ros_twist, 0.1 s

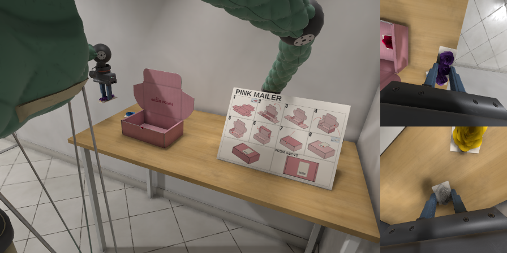R 920 -427 17, 0 0 -100, 38 93 0, 35. L 653 311 143, 0 0 -100, 6 100 0, 27. Base. Camera -229 -554 562, 82 38 -44, 43 -90 3

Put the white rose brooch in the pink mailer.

right_twist: {linear: {x: 0.000, y: -0.003, z: 0.030}, angular: {x: 0.00, y: 0.00, z: 0.00}}
right_gripper: {position: 0.032}
left_twist: {linear: {x: 0.000, y: 0.000, z: 0.000}, angular: {x: 0.00, y: 0.00, z: 0.00}}
left_gripper: {position: 0.025}
cmd_vel: {linear: {x: 0.000, y: 0.000}, angular: {z: 0.00}}
